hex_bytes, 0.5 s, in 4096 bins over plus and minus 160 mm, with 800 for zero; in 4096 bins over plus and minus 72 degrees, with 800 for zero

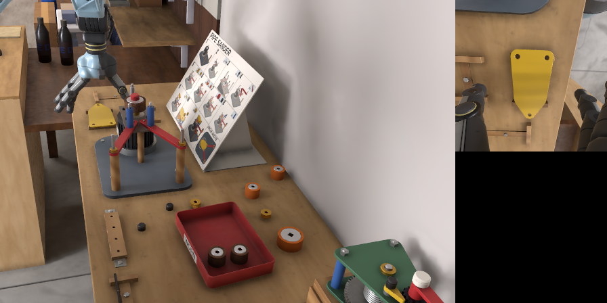R -351 681 1392, 0 100 0, -95 0 -30, 152, tips 0 -93 176, 30 123 158, 0 91 178, -30 124 158. Camera 1572, 4 51 86, 100 -7 0

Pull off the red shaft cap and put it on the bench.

8DF79D46780A80991823F8008CB80880080080080072F804800800800
